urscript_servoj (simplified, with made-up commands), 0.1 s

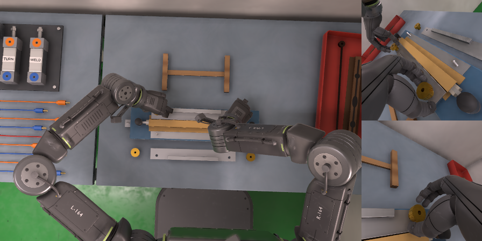R joints 130 4 -131 116 87 -70 138, 457 -41 70, -1 0 -100, 81 -59 0, 35, tips 12 15 105, 20 63 105, 5 64 105, -8 33 55, -18 33 50. L joints 112 56 -121 103 135 -60 -73, 455 191 68, 0 1 -100, 20 98 1, 35, tips 13 -15 104, 20 -63 105, 5 -63 105, -8 -34 55, -18 -33 50. Torso joints 600. Base. Camera 300 108 1240, 11 1 -99, 3 -100 0
right: servoj([2.2605, 0.0740, -2.2853, 2.0182, 1.5219, -1.2169, 2.4136])
right: rq_move(143)
right: set_thumb([0.012, 0.015, 0.105])
right: set_index([0.020, 0.063, 0.105])
right: set_middle([0.005, 0.064, 0.105])
right: set_ring([-0.008, 0.033, 0.055])
right: set_little([-0.018, 0.033, 0.050])
left: servoj([1.9492, 0.9698, -2.1096, 1.7891, 2.3607, -1.0470, -1.2777])
left: rq_move(144)
left: set_thumb([0.013, -0.015, 0.104])
left: set_index([0.020, -0.063, 0.105])
left: set_middle([0.005, -0.063, 0.105])
left: set_ring([-0.008, -0.034, 0.055])
left: set_little([-0.018, -0.033, 0.050])
set_torso([0.600])
set_base([0.000, 0.000, 0.0000])

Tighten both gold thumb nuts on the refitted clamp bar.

right: servoj([2.2420, 0.3068, -2.2900, 2.1910, 1.1280, -0.9848, 2.0043])
right: rq_move(144)
right: set_middle([0.005, 0.063, 0.105])
left: servoj([2.1161, 1.0974, -2.2665, 2.0515, 1.9610, -0.6769, -0.4279])
left: rq_move(142)
left: set_middle([0.005, -0.064, 0.105])
left: set_little([-0.018, -0.033, 0.049])
set_base([0.000, 0.000, -0.0002])
